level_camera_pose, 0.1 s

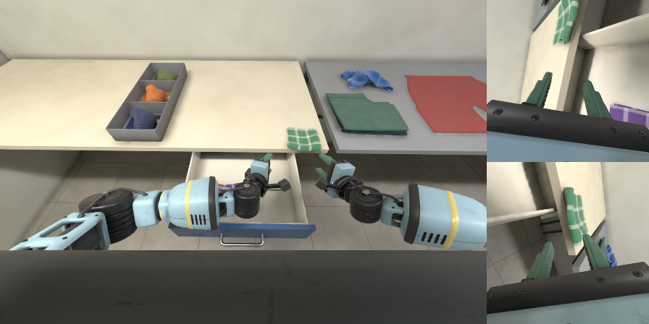R 276 512 366, -16 40 90, 1 -91 41, 48. L 88 509 364, 39 39 83, -1 90 -43, 51. Base. Head 0 54. Camera 1353, 0 81 59, 100 0 0
R569628342484540590501409541048 L522627341539539583499590457051 B500500500 E500500

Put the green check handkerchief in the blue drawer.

R573631346485534593501406534048 L529630345540533585499593464051
